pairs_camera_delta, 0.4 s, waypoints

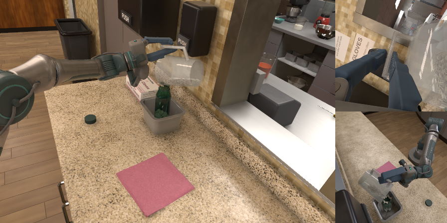R 18 -233 837, 93 -33 14, 20 80 56, 12. Camera 668, 9 -82 -57

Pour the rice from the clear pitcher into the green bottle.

position x=+10 y=-8 z=+13 rotation rx=-3.2 ry=-0.2 rz=+2.7 grip=-12
